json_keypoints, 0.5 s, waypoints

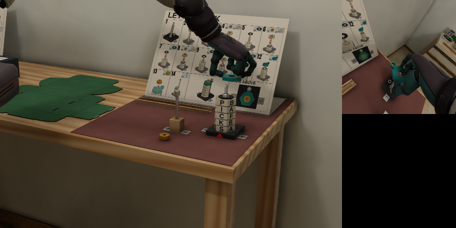R 220 -639 141, 21 -1 -98, -7 -100 0, 27, tips 17 18 107, 16 76 108, 6 45 63, -10 43 56, -22 42 51. Base. Camera -1031 -537 465, 95 4 -32, 5 -100 1
{"arm": {"points": [195.5, -637.0, 258.8, 221.9, -615.1, 141.5, 218.7, -662.2, 141.5], "thumb": [16.9, 18.3, 107.3], "index": [16.5, 76.3, 108.1], "middle": [6.3, 44.5, 63.0], "ring": [-10.0, 43.2, 55.6], "little": [-21.9, 42.0, 50.6]}, "base": [0.0, 0.0, 0.000]}

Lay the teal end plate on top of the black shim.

{"arm": {"points": [161.8, -625.8, 258.6, 185.0, -607.2, 141.2, 188.1, -638.9, 141.2], "thumb": [17.0, 29.3, 104.3], "index": [18.1, 64.3, 104.1], "middle": [6.3, 44.6, 63.1], "ring": [-10.1, 43.5, 55.5], "little": [-21.6, 42.0, 50.5]}, "base": [0.1, 0.1, 0.001]}
